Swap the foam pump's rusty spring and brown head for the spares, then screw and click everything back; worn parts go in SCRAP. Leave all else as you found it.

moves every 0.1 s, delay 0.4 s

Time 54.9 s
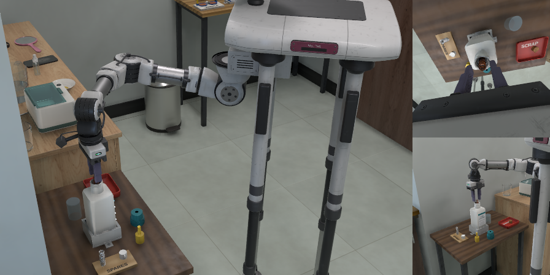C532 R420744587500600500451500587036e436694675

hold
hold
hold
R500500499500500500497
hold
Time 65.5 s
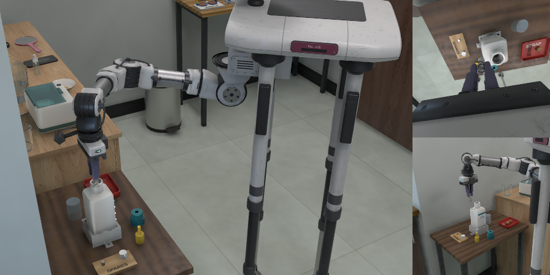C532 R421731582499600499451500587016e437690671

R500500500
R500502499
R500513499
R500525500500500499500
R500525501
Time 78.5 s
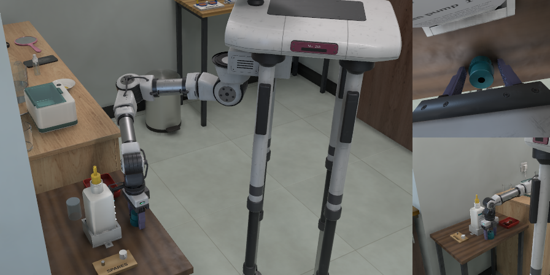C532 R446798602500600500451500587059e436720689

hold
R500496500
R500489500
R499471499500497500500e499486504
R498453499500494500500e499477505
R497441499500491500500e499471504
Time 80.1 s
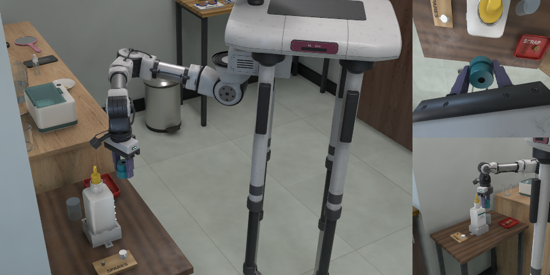C532 R437740597500600500422500562046e437691686

R476508487500495501500
R488512494
hold
hold
hold
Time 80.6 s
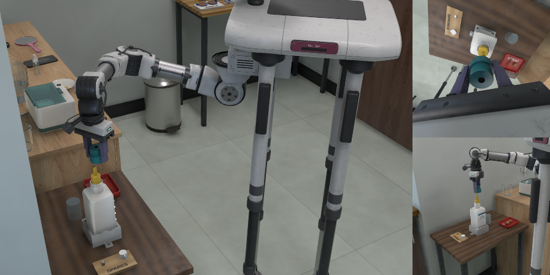C532 R420728587501600500412500547046e437687674

hold
hold
R500501500
hold
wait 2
R501510500
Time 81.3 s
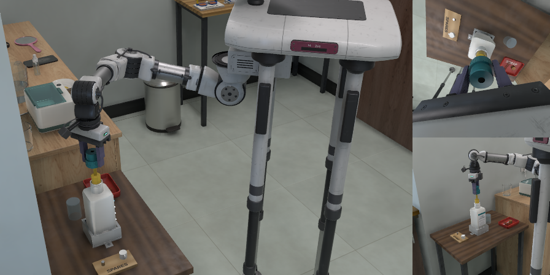C532 R419729587500600500412500548046e437688674

R501521500
R501528500
R501528500
R501523500
R500517500
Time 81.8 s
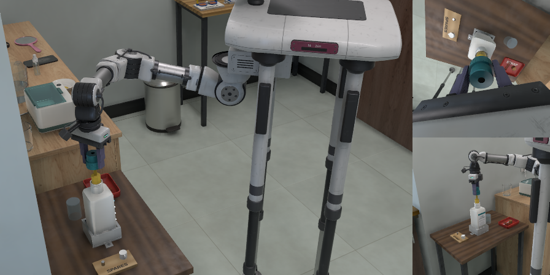C532 R420735587500600500412500548046e436690674

R500513500
R500512500
R500510501
R500509500
hold
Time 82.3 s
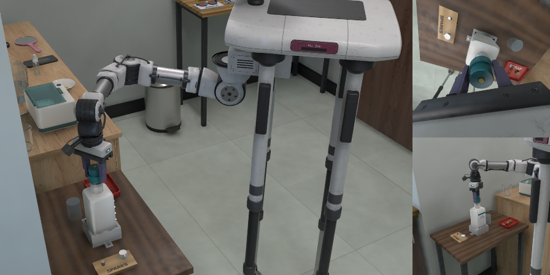C532 R420744587500600500412500548046e435695675

hold
hold
hold
R501501499500524499500
R500501500500548500500
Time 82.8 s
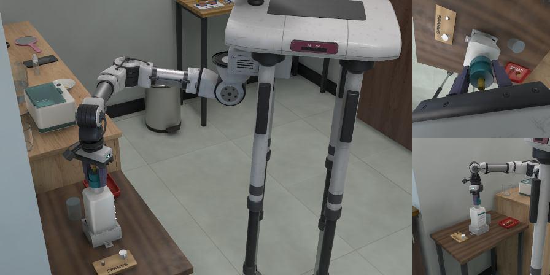C532 R419747587500600500412500548046e435697676

R500501500500559500500
R500501500500560500500
R500501500500560500500
R500501500499560500500
R500501500500560500500
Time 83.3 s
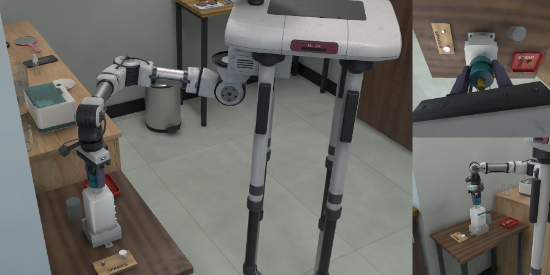C532 R419747587500600500458500591046e435695676

R500501500500560500500
R500501500500560501500
R500501500500560501500
R500501500500560501500
R500501500500560501500
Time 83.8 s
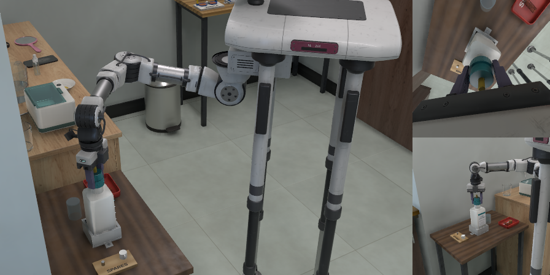C532 R420748588500600500551500586046e436692676

R500501500500560501500
R500501500500560501500
R500501500500560501500
R500501500501560501500
R500501500501560501500
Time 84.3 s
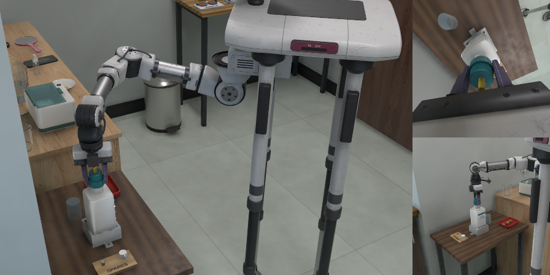C532 R420748588501600500599499485046e437687676

R500501500501560501500
R500501500501560501500e502497498
R500501500501559501500e499505499
R499501501501560501500
R499501501501558501500
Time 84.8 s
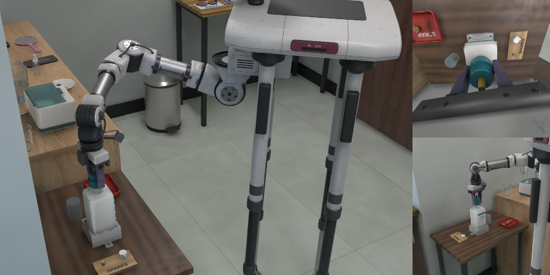C532 R420748587501600499534499406046e439681675

R500501500501550500500e499503498
R500501500501539500510
R500501500501521500509
R500501501501501500500
R500501501501475500500
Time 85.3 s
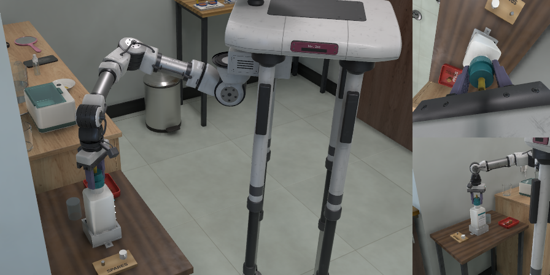C532 R420748587500600499441499420046e439681675

R500501501501455499500
R500500500501445499500
R500500500500443500500
R500500500500442500500
R500499500500442500500
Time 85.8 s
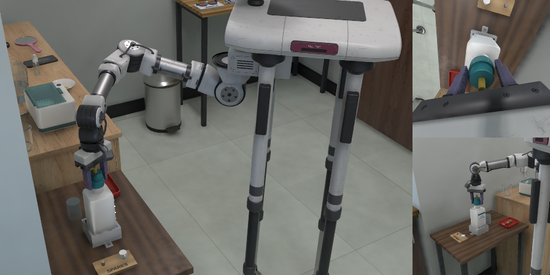C532 R420748588500600500459500409055e438683676

R500500500500443500500
R500500500500443500500
R500500500500443500500
R500500500500443500500
R500500500500443499500
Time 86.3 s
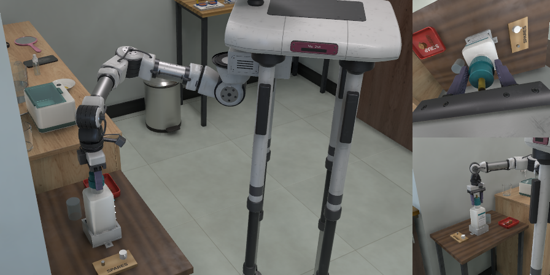C532 R420748588500600500565500424055e437689676

R499500500501443499500
R499500499500442500500
R500500499500442500500
R500500500500443500500
R500500500500443500500
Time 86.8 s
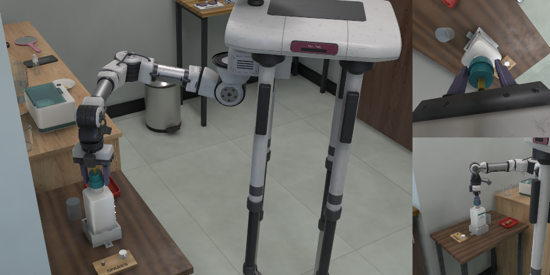C532 R420748588500600500599500517055e436693676

R500500500500443499500e498511498
R500500499500443499500
R500500499500443500500
R500500499500443500500
R501500500500442500500
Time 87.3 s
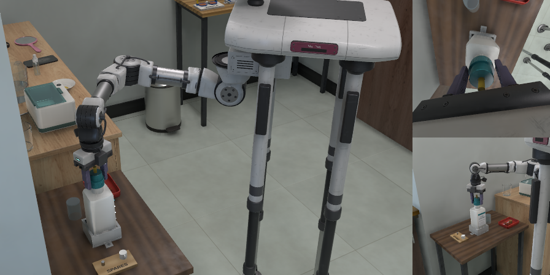C532 R420748588500600500537500593055e435697676

R501500500500444500483
R500500500501452500500
R500500500501463500500
R500500499500478500500
hold
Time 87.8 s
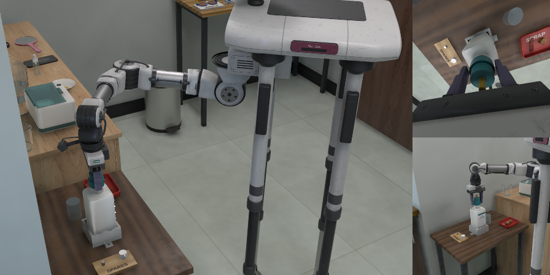C532 R420748587500600500441500580055e435700676

hold
hold
hold
hold
R500500500500524500500
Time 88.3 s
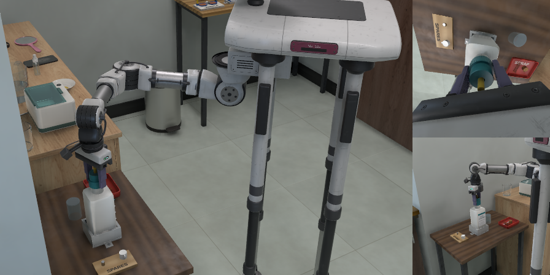C532 R420748587500600500421500562046e435700675

R500500500499548500500
R500500500499559500500
R500500500500560500500
R500500500500560500500
R500500500500560501500
R500500500500560501500e500499500
R500500500500560501500
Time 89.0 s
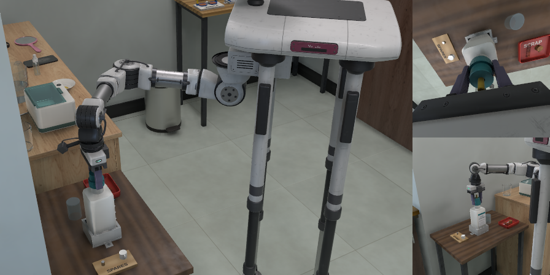C532 R420748587500600500474500597046e435698675

R500500500500560501500
R500500501500560501500
R500500501500560501500
R500500501500560501500
R500500500500560501500
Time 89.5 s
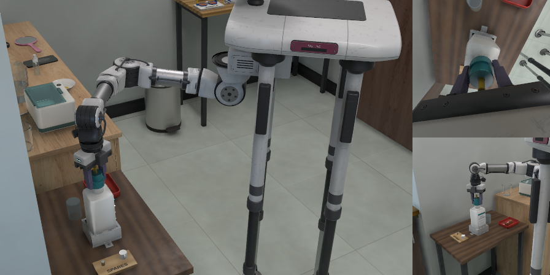C532 R420748587500600500573500568046e435696676

R500500500500560501500
R501500500500560501500
R501500500501560501500
R500500500501559501500
R500500500501559501500
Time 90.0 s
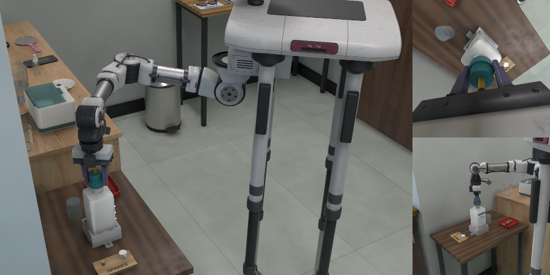C532 R420748588501600500595499468046e436693676

R500500500501560501500
R500500501501560501500
R500500500501560501500
R500500500501559500500
R501500500501551500500
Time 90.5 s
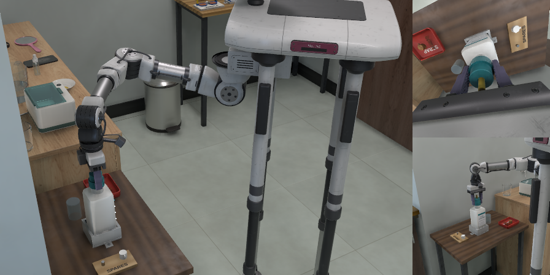C532 R420748587501600499507499400046e437688676

R500500500501539500510
R501500500501520500509
R501499500501501500500
R501500501501475499500
R500500501501455499500
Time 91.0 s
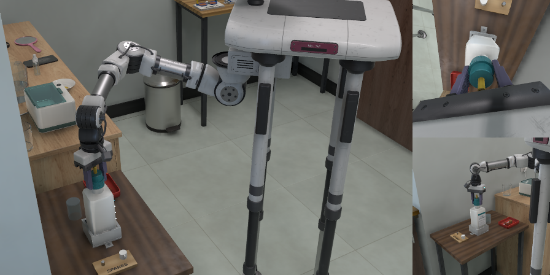C532 R420749587500600499427499431046e439682675

R499500501500445500500
R500500500500443500500
R500500500500442500500
R500500499500442500500
R499500501500443500500
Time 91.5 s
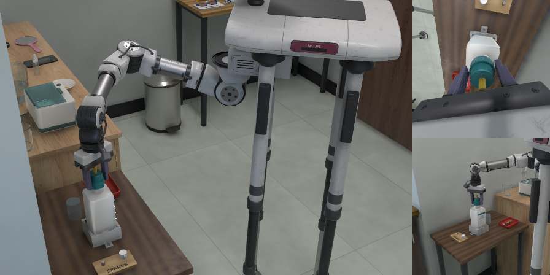C532 R420748587500600500462500408055e438684676

R500500501500443500500
R500500500500443500500
R500500500501443500500
R500500499501443499500
R499500500500442499500
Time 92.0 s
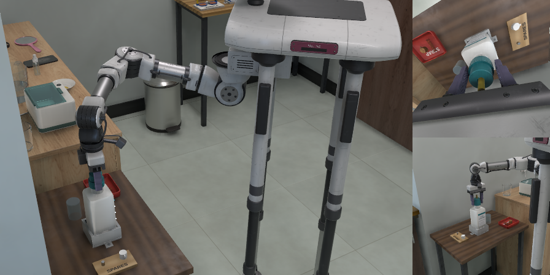C532 R420748588500600500560500420055e437690676

R499500500500442500500
R499500500500443500500
R500500499500443500500
R500500500500443499500
R500500500500443499500e499509500
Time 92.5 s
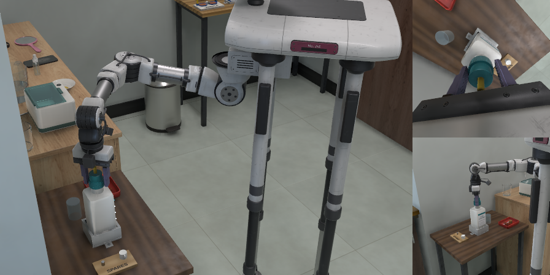C532 R420748588500600500600500500055e436693676

R500500499500443500500
R500501499500443500500
R500500499500442500500
R500500499500442499500
R500500499500444500483
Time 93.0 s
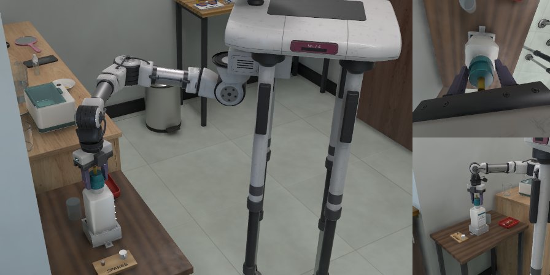C532 R420748587500600500552500585055e435697676

R500500500500452500500
R500500501501463500500
R500500500501479500500
R500500500500492500500
hold
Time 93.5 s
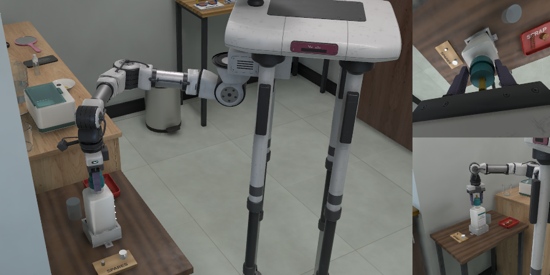C532 R420748587500600499448500586055e435700675

hold
hold
hold
R500500499500524500500
R500500499500548500500
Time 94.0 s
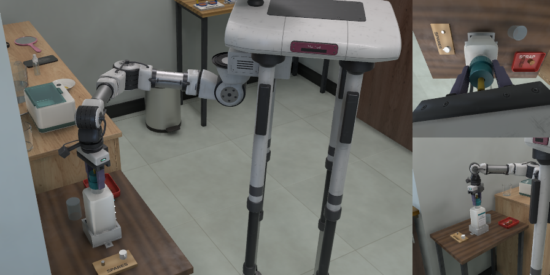C532 R419748587500600500433500574046e435700675

R500500500500559501500e500499500
R500501500499560501500
R500501500499560501500
R500501500500560501500
R500501500500560500500
R500501500500560501500
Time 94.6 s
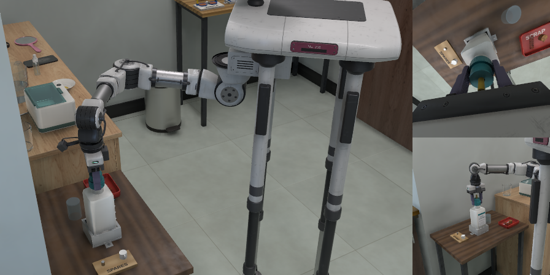C532 R419748587500600500502500600046e435699675

R500501500500560501500
R500501500500560501500
R500501500500560501500
R500501500500560501500
R500501500500560501500
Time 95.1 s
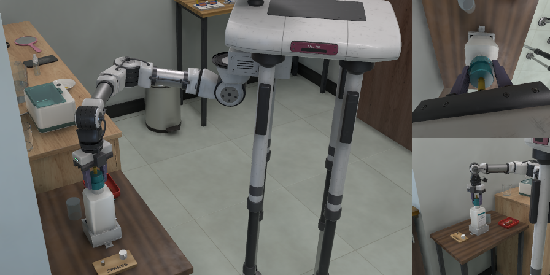C532 R420749587500600500589500546046e435696676

R500500500500560501500
R500500500500559501500
R500500500501559501500
R500500500501560501500
R500500500501560501500
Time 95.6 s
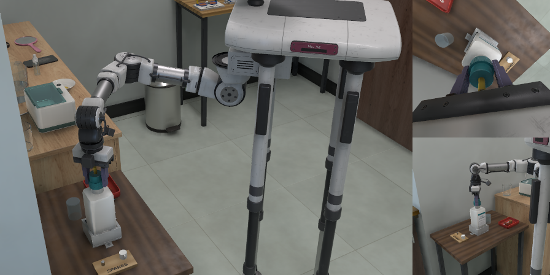C532 R420749587500600500582499443046e436692676

R500500500501560500500
R500500500501560500500
R500500500501560500500
R500500500501559500500e503490498
R500500500501551500500
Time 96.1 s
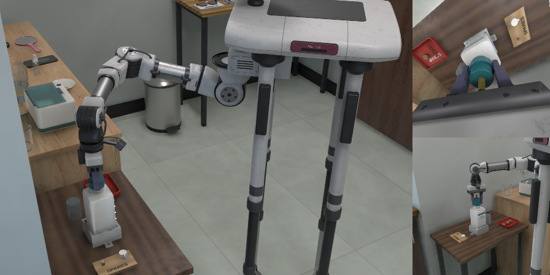C532 R420749587500600499501499400046e438686676

R500500500501539500510
R500500500501520500509
R500500500501501500500
R500500501501475500500
R500500501501454499500
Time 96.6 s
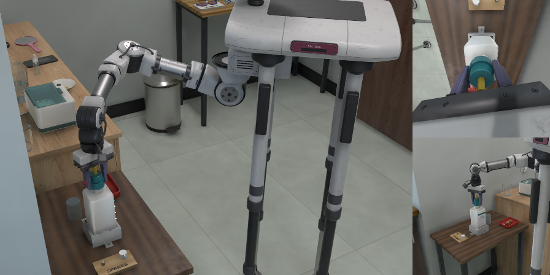C532 R420749587500600499417499445046e439681675

R500500501501445499500
R500500500500443500500
R500500500500443500500
R500500500500443500500
R500500500500443500500
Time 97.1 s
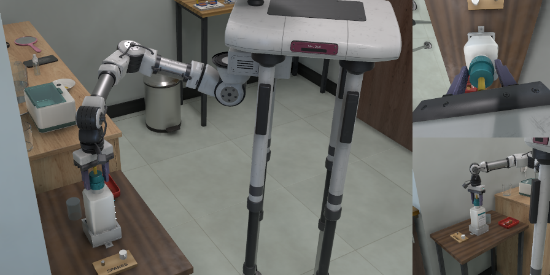C532 R420749587500600500439500421055e438684675

R500500501500442500500
R500500500500442499500
R500501500500443499500
R500500500500443500500
R500500500500443500500
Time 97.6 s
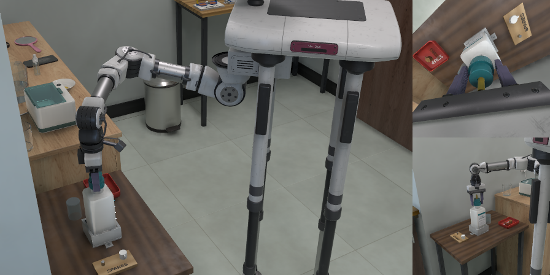C532 R420749588500600500536500407055e437689676

R499500500500443500500
R500500500500443500500
R500500500500443500500
R500500500500442500500e498511499
R499500499501442499500
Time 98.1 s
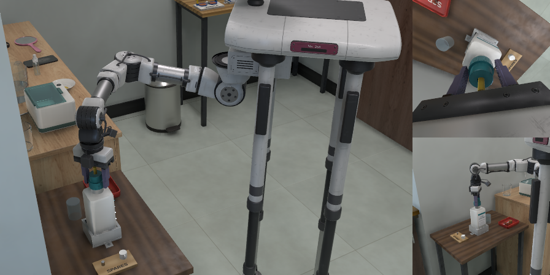C532 R420749588500600500598500483055e436693676

R500501499500443499500
R500500499500443500500
R500500500500443500500
R500500499500443500500
R500500500500444500483
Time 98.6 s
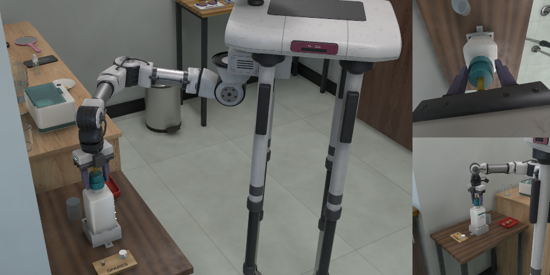C532 R419749587500600500565500576055e435698676

R500500500500452500500
R500500500501462500500
R500500500501478500500
hold
hold
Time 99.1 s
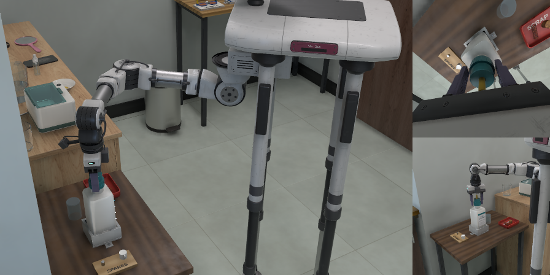C532 R420749587500600500464500593051e435700676

hold
R500500500500500500490
hold
hold
hold
R500500499500524500500
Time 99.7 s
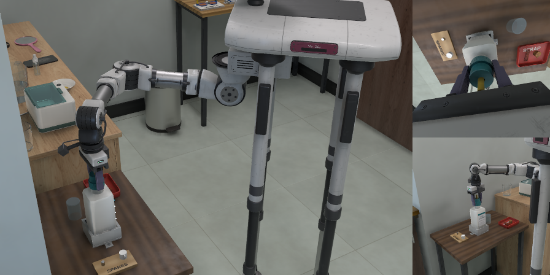C532 R419749587500600500447500585046e435700676

R500500500500548500500
R500500500500560500500
R500500500500560500500
R500500500500560500500e500499499
R500500500500560500500
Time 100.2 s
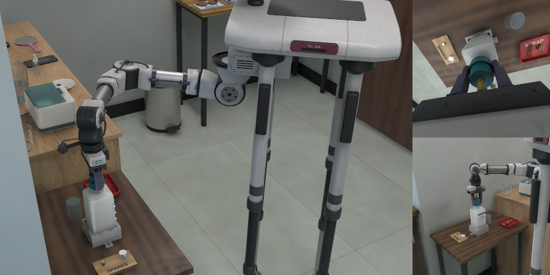C532 R419749587500600500487500599046e435699676

R500500500500560500500
R500500500500560500500
R500500501500561501500
R500500501500561501500
R500500500500560500500
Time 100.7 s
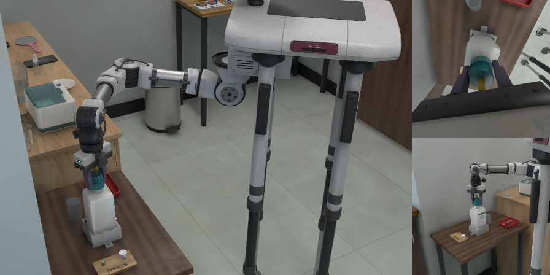C532 R420749588500600500581500558046e435697676

R500500500500560500500
R500500500501560501500
R500500500501560501500
R500500501500561501500
R500500501500559501500
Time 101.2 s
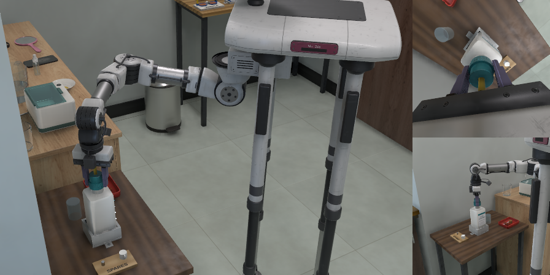C532 R420749588500600500594499465046e436694676

R500500500501551500500
R501500500501541500500
R501500500501530501500
R501500500501523500500
R501500500501520500500
